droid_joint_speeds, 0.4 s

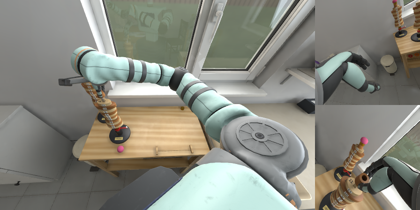R joints 77 34 -49 108 92 -131 138, 501 -28 378, 9 17 -98, 97 -26 4, 20, tips 12 20 104, 17 54 105, 3 51 105. L joints -44 63 77 121 137 -103 37, 220 500 407, 0 -21 -98, -100 -1 0, 51, tips 12 -7 104, 18 -71 105, 3 -71 105. Torso joints 314. Base. Head -33 45. Camera 90 -42 682, 55 -38 -74, -54 -84 3

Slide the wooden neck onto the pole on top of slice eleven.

[-0.14, -0.05, 0.00, 0.02, -0.16, 0.03, -0.04, 0.94, 0.000, 0.000, 0.000, 0.000, 0.000, 0.000, 0.000, 0.000, 0.000, 0.00, -0.01, -0.01, 0.01, -0.01, 0.00, 0.00, 0.36, 0.000, 0.000, 0.000, 0.000, 0.000, 0.000, 0.000, 0.000, 0.000, 0.004, 0.000, 0.000, 0.000, 0.00, 0.00]
